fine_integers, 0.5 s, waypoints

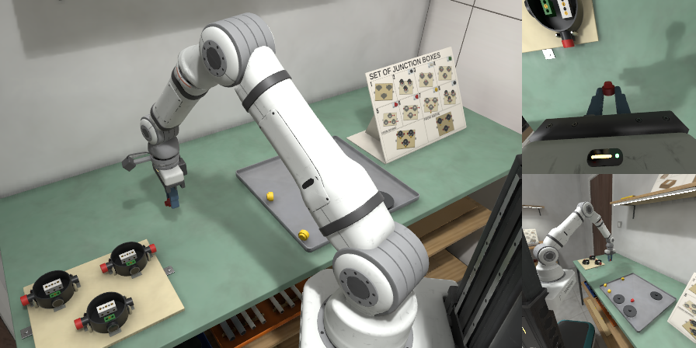R 519 -357 96, -1 -1 -100, 58 -81 1, 20. Base. Camera 189 457 824, 9 -79 -60, -99 -12 0
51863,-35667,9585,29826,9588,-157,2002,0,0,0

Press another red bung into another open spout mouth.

63707,-19125,9377,29619,10381,-37,2,5,-5,-1
